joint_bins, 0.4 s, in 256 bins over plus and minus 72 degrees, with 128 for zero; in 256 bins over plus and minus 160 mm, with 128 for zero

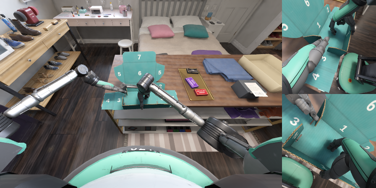R joints 32 15 -52 101 21 -96 50, 398 -4 853, -37 -2 -93, 93 5 -37, 72, tips 15 3 124, 24 90 125, 7 90 125, -10 40 66, -21 39 59. L joints 42 51 -51 89 97 -75 -12, 400 176 885, -60 -18 -78, -60 75 29, 28, tips 56 -104 74, 27 -144 97, 4 -150 106, -18 -144 97, -40 -123 85. Torso joints 327. Base. Head 0 52. Camera 94 -1 1373, 58 0 -81, 0 -100 0

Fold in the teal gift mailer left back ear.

128 128 128 128 128 129 128 192 128 128 128 128 128 128 128 128 128 128 128 128 128 128 128 123 124 125 138 113 149 161 75 128 128 128 128 127 127 128 128 128 128 128 128 128 128 128 129 128 128 128 128 128
